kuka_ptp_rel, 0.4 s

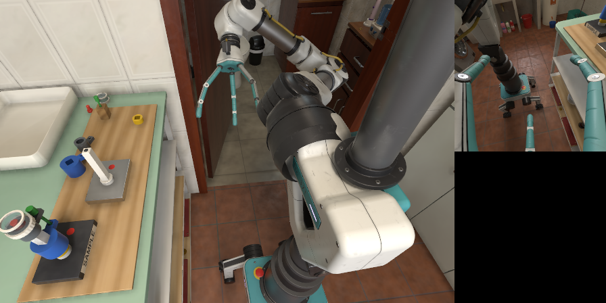R joints -54 40 98 134 151 -109 67, 161 -352 989, 11 80 -59, 74 -46 -50, 175, tips 0 -96 200, 83 48 200, -83 48 200. Torso joints 248. Base. Camera 236 169 1458, -7 -64 -77, -99 13 -1

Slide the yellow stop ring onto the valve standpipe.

PTP_REL {A1 -0.03, A2 -1.04, A3 3.21, A4 -0.22, A5 2.50, A6 -0.62, A7 -0.54}
SET_torso({t1 -23.4})
